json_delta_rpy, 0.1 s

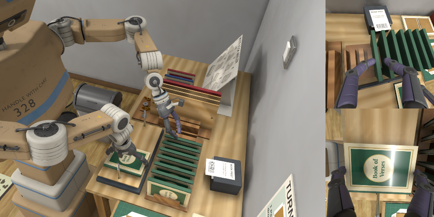R 407 43 61, -2 21 -98, 100 4 -1, 126, tips 0 -84 140, 0 85 139. L 571 170 157, 55 -22 -80, -10 -97 20, 20, tips 0 18 146, 0 -18 147. Base. Camera 680 -473 914, -19 69 -69, 94 32 6

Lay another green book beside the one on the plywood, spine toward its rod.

{"right": {"position": {"x": -0.1, "y": 0.1, "z": -2.2}}, "left": {"position": {"x": 3.4, "y": 0.3, "z": -4.8}, "grip": 0.16}}
